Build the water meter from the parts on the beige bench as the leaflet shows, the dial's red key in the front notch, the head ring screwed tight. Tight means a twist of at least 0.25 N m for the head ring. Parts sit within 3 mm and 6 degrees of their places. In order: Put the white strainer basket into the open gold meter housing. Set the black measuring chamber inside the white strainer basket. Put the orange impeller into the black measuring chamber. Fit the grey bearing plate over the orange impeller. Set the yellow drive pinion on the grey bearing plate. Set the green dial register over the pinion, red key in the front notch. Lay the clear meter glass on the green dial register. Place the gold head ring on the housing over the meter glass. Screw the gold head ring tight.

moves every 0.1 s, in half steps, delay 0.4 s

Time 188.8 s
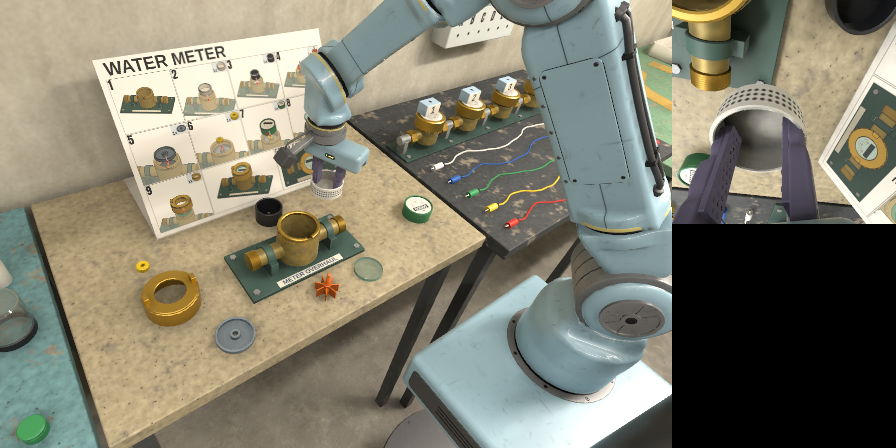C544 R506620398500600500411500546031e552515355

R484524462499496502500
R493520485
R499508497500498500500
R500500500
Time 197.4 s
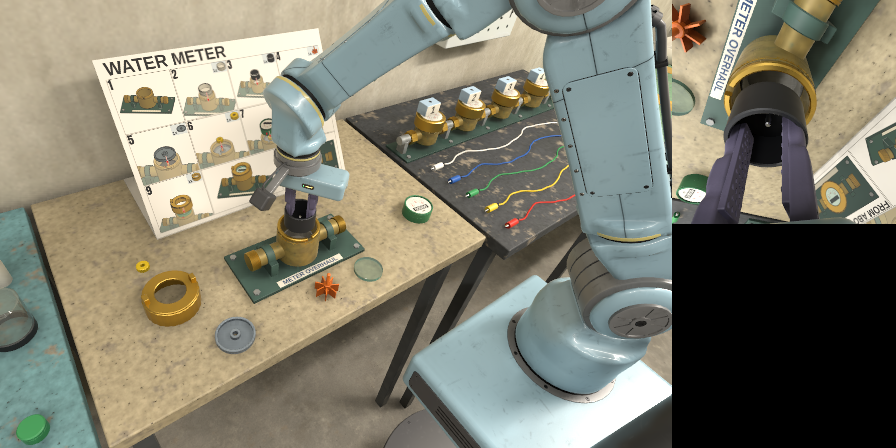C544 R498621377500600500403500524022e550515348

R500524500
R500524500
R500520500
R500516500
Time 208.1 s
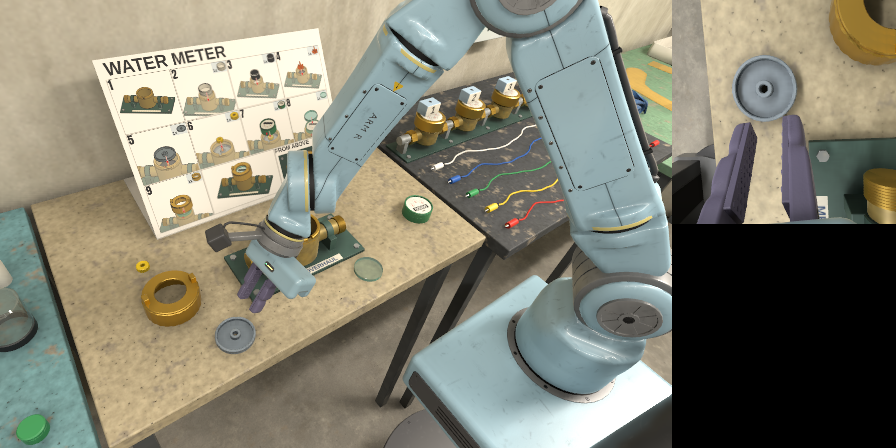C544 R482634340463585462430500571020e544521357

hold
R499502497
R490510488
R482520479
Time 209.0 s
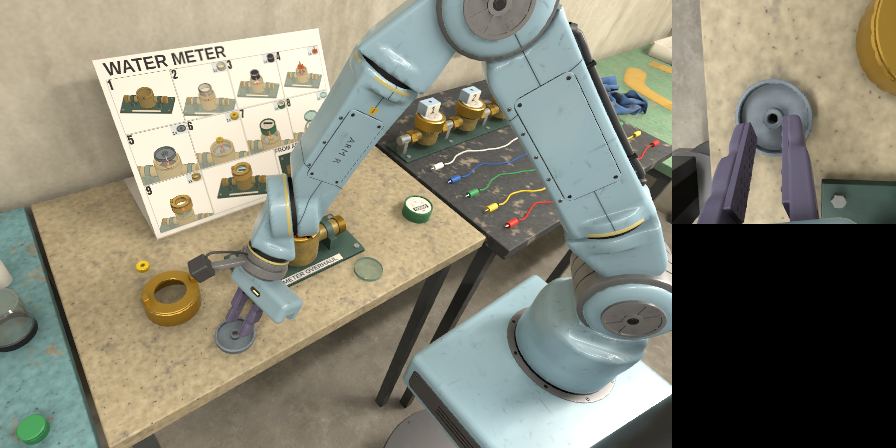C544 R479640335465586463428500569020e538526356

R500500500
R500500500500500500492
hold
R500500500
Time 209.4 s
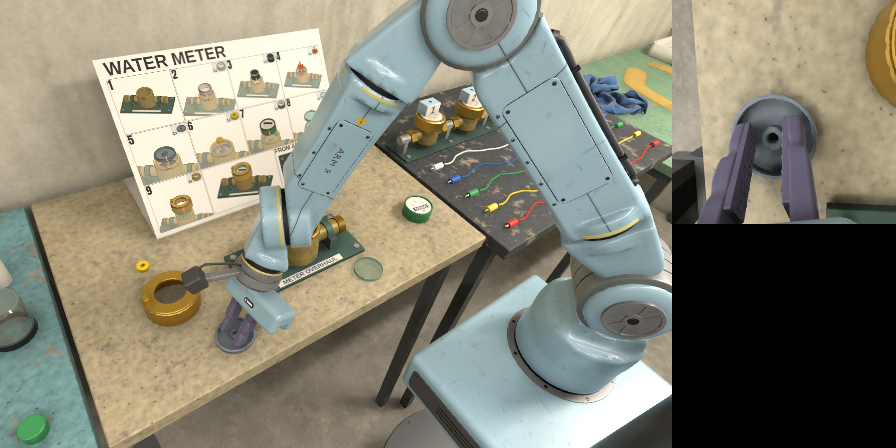C544 R478642334465586463428500569020e537527356

hold
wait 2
R500500500500500500496
hold
hold
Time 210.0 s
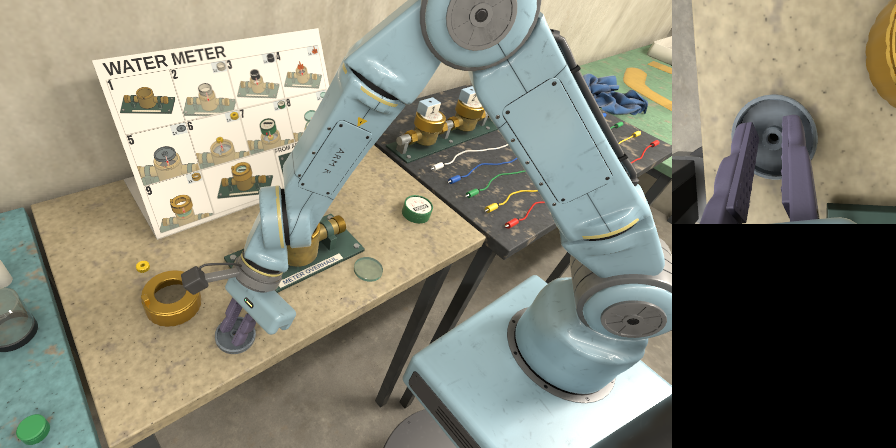C544 R478642334465586463428500569014e537527356

hold
R502468507500504500500
R508438518500510500500
R521426542500514500500
R528432565500516500500
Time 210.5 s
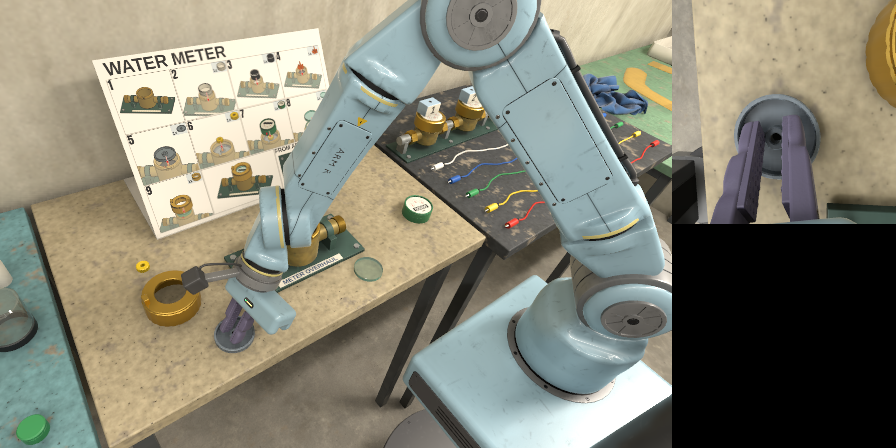C544 R478642334465586463428500569014e537527356

R534448582500518500500
R540460589500518500500
R542464596500518500500
R540466595500518500500
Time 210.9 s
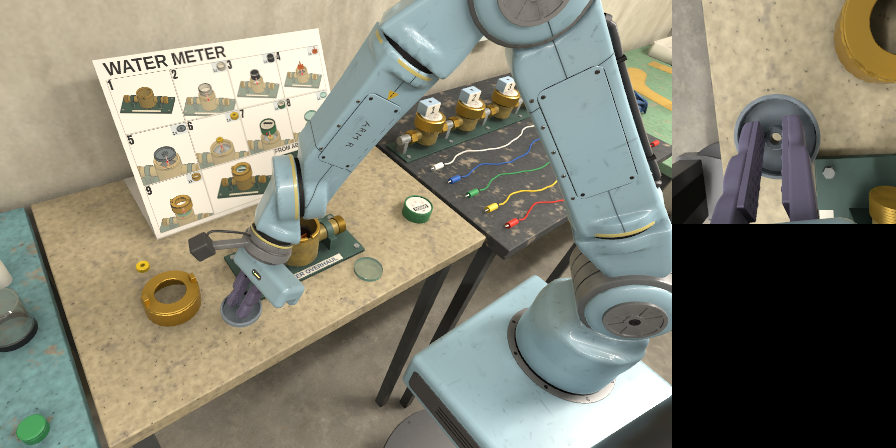C544 R482628343461586466435500576014e548517353

R540472591500518500500
R537484586500518500500
R529504566500514500500
R519522541500510500500
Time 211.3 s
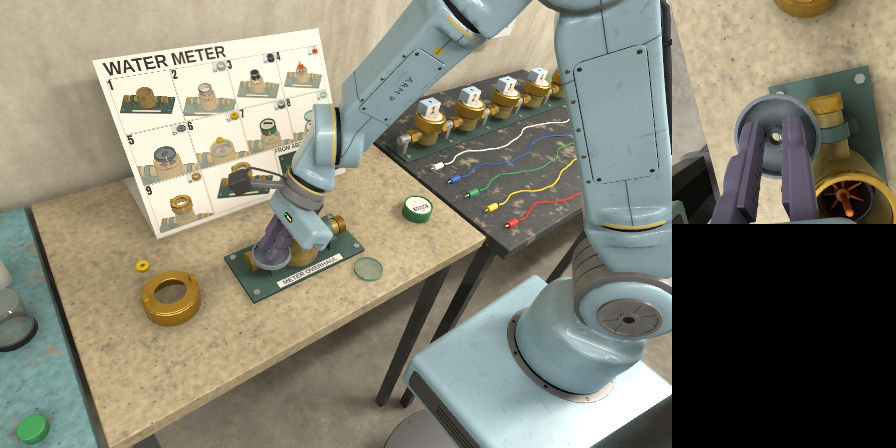C544 R491620363457586472446500584014e559511358

R508520520
R502508505
hold
hold
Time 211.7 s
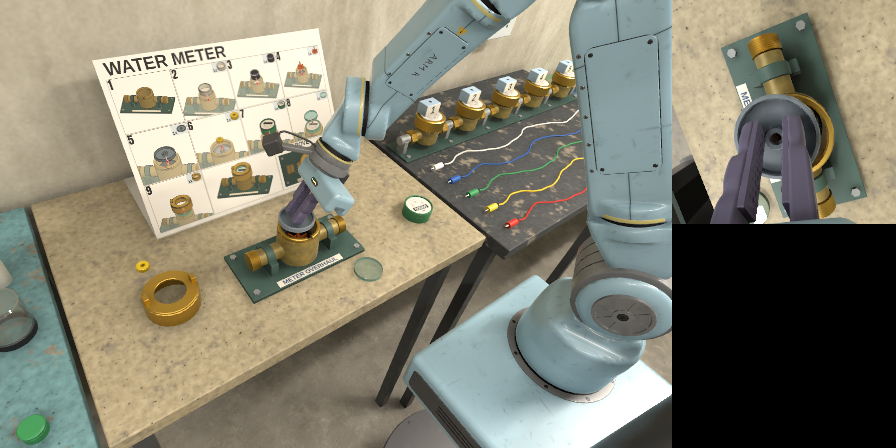C544 R498620377454585476455500589014e563510363

R499506497
R499512497
R500518500
R500518500
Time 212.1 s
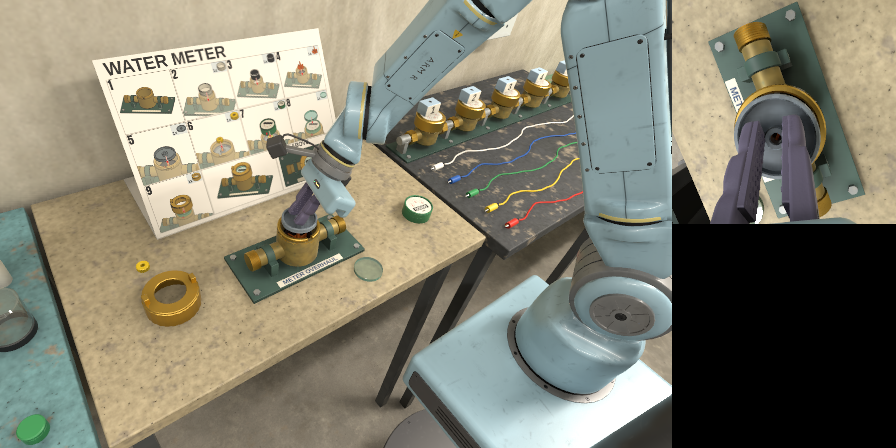C544 R498621378454586477455500590014e562511363

R500518500
R500518500
R500518500
R500516500
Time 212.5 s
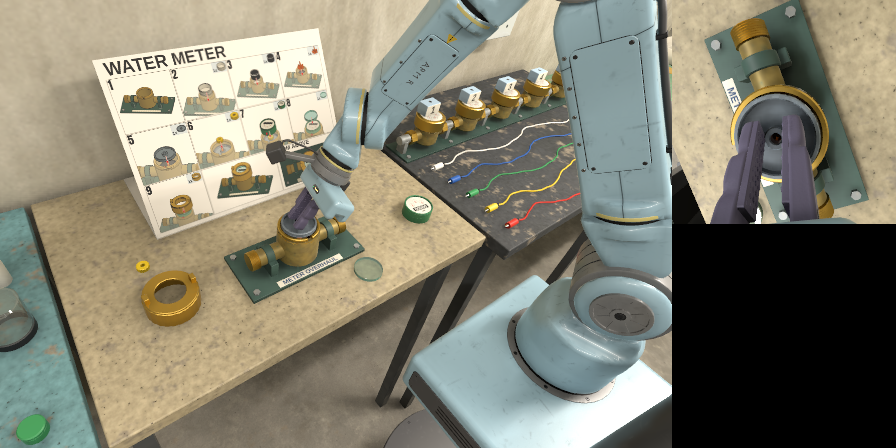C544 R498624378454586477455500590014e561512365

R500512500
R500508500
hold
hold
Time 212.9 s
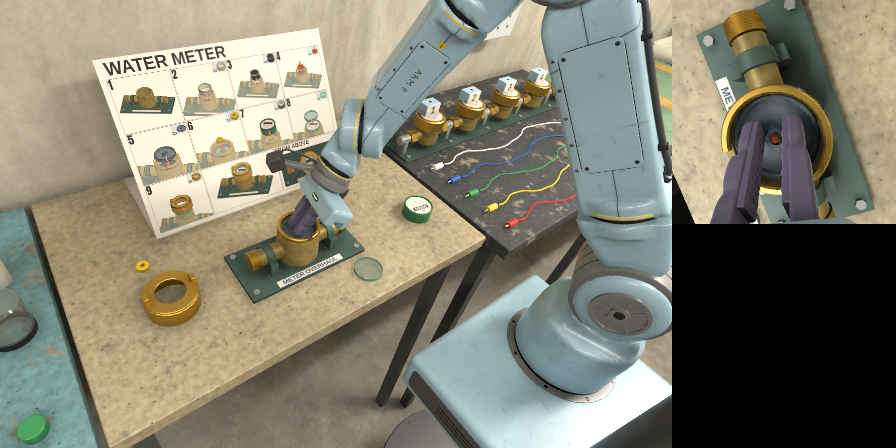C544 R498628377454586477455500589014e559514367

R500502500500500500510
R500502500500500500504
hold
hold
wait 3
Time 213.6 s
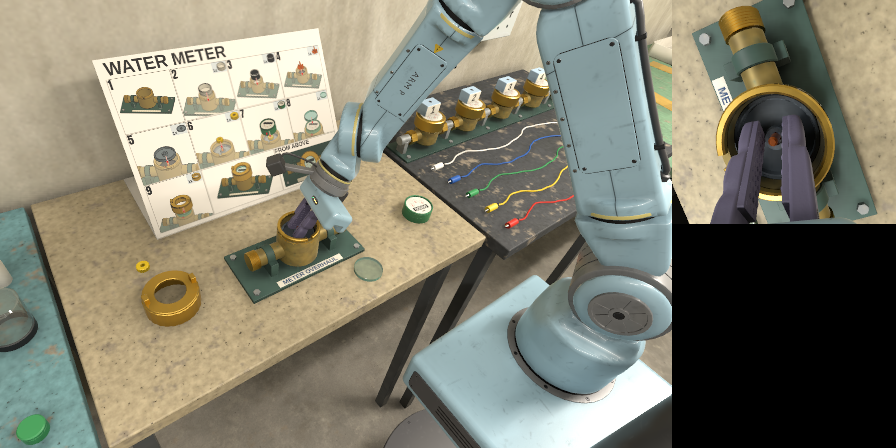C544 R498629377453585477455500590014e558515368

hold
R496468501
R487440500499498502509
R454448492497492509500
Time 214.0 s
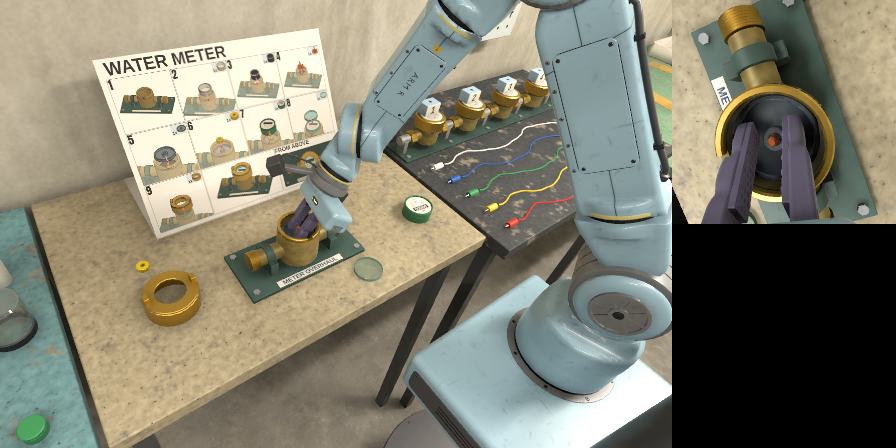C544 R498629378454585477455500590018e558515368

R417478487493486512500
R400508483491482514500
R399524481490482516500
R400532483490484516500
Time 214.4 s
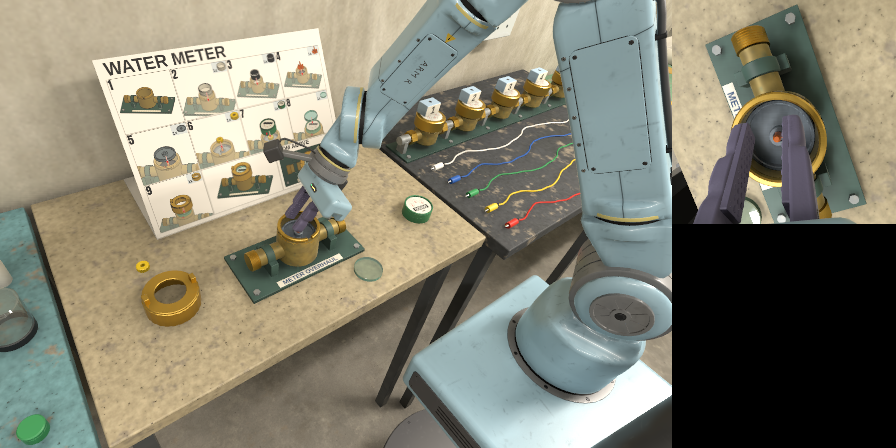C544 R494620377452584475453500588027e560512365

R400532483490484516500
R400532481488484515500
R400532481489484513500
R402534482489484513500
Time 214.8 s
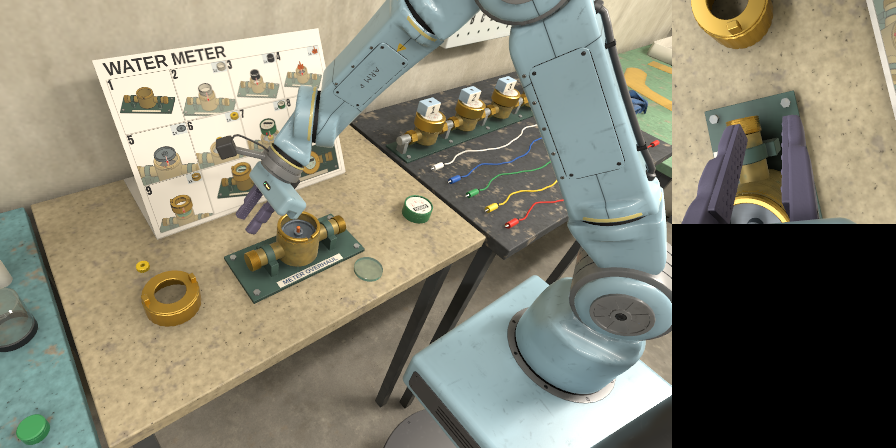C544 R472624374447576463442500582027e548523371

R410534485489486513500
R430532488490488511500
R450528491493490508500
R476516496
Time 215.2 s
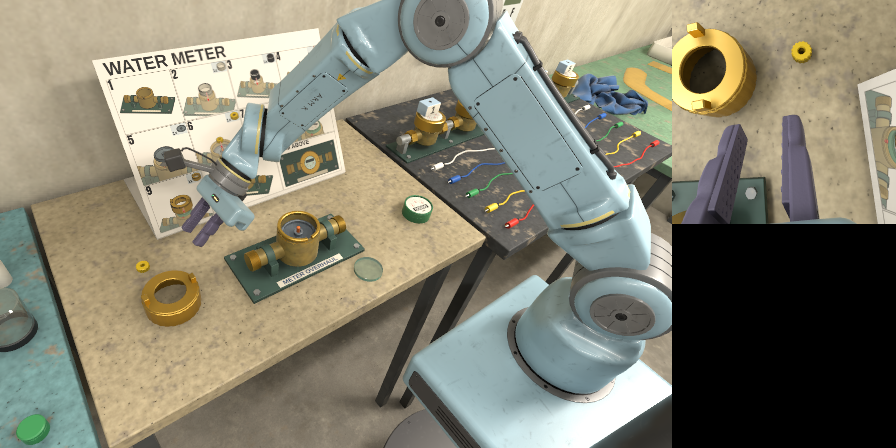C544 R450631370446568450433500574027e534540376

R494506500
hold
hold
R486512486
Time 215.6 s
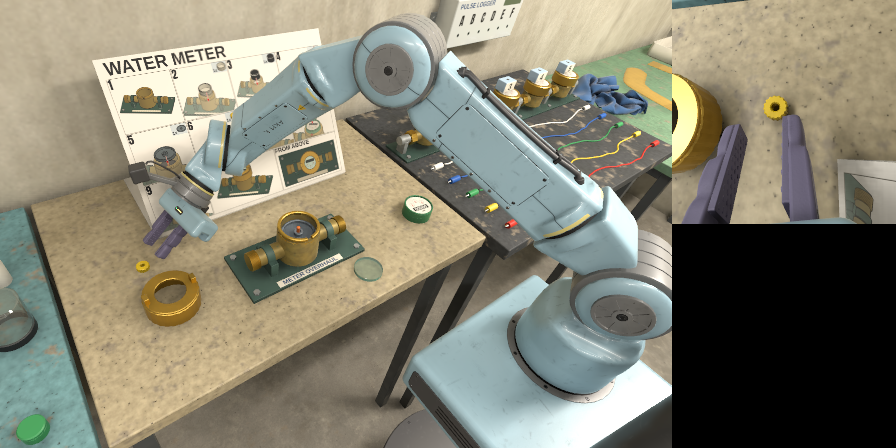C544 R439637368446562443428501569027e527552378

R473522473
R477526477
R489520490
R497514497
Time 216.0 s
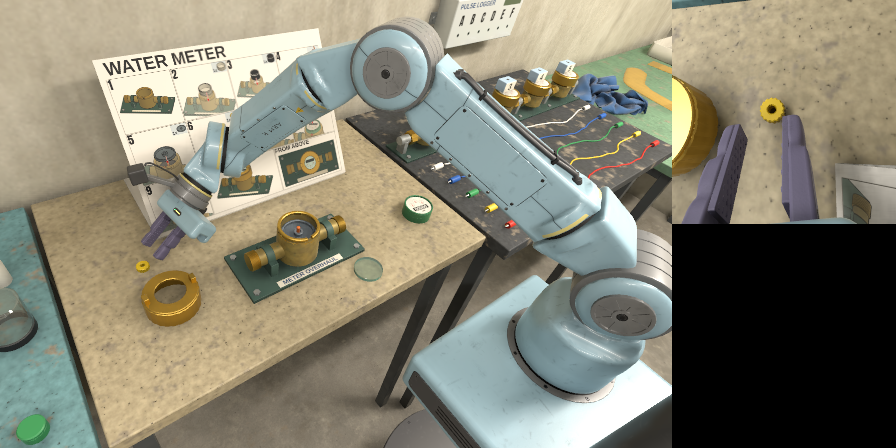C544 R438637367446562443428500569027e526554378

hold
hold
R500500500500500500489
hold
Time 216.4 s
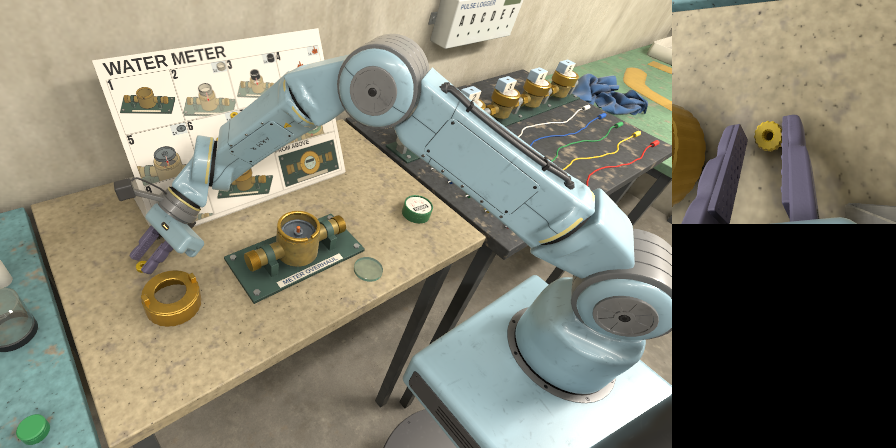C544 R435642364446562443428500569027e523558376

hold
hold
hold
R500500500500500500494
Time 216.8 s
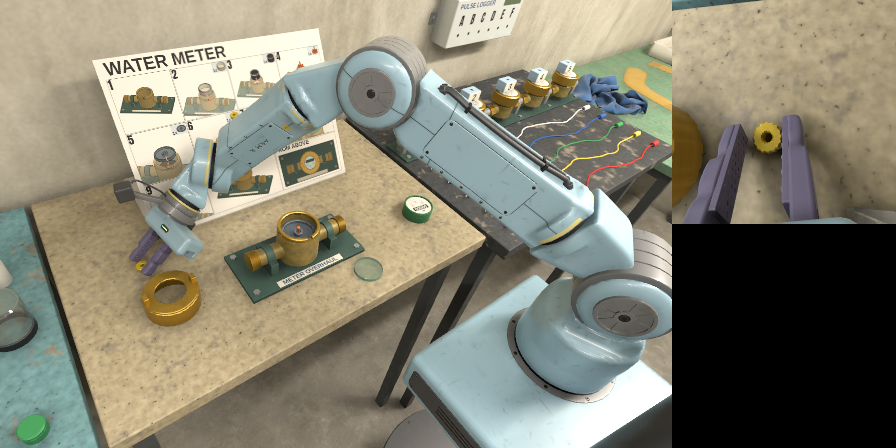C544 R435642364446562443428500569020e523558376

hold
hold
R523480506500502500500
R551460512500504500500
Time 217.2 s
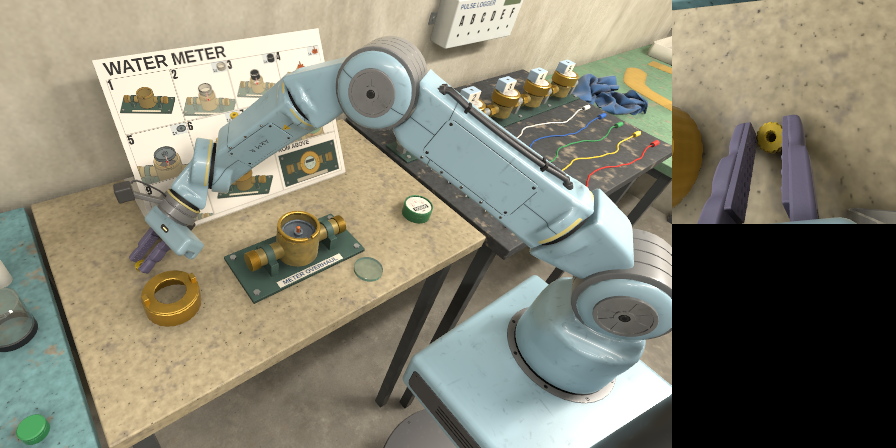C544 R435642364446562443428500569019e523558376

R576452519500506500500
R590460522500506500500
R596462524500506500500
R600460523500506500500
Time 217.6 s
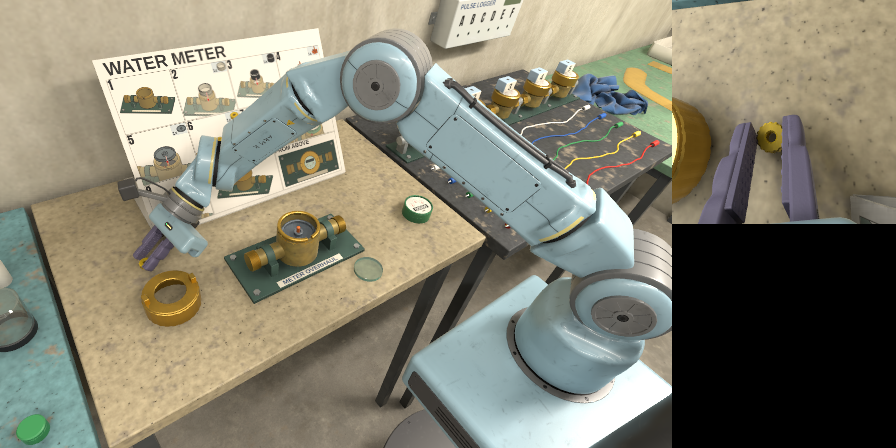C544 R440638365445562444429500570019e527552378

R598462523500506500500
R599462525498508499500
R601462526498508499500
R602462524500508500500
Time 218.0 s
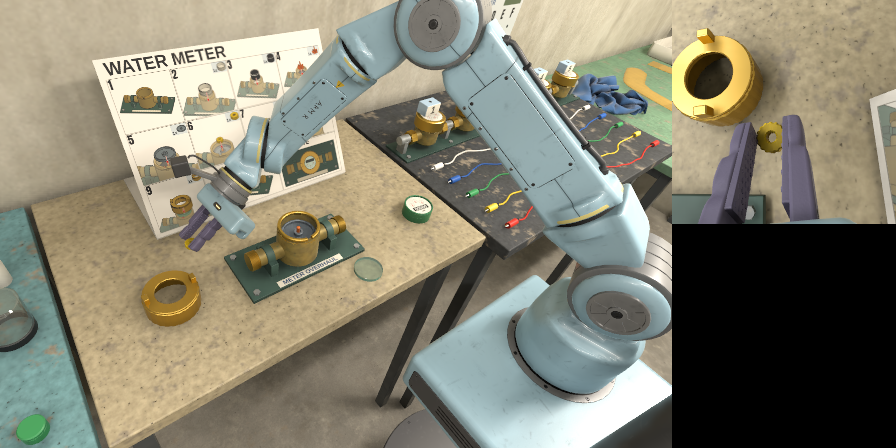C544 R460629369442562447433499574019e541536382

R596468522500506500500
R592478522501506498500
R570500517501506498500
R545520510500504500500
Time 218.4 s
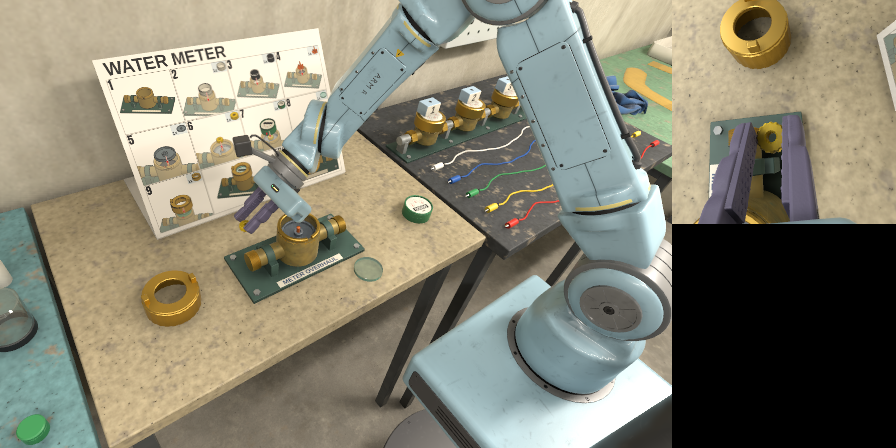C544 R482621374438561451437500578019e558523383

R519520507
R505508504
R500502500
hold
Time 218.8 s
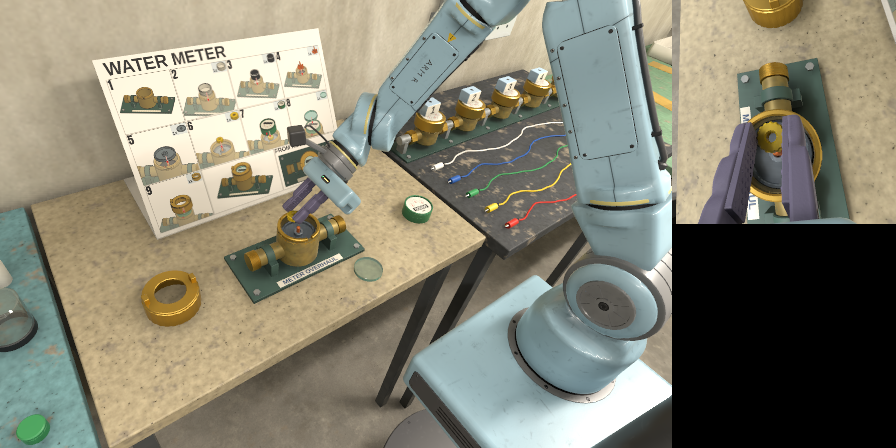C544 R497620378436562454441500581019e567518384

R500502500
R500508500
R500516500
R500518500
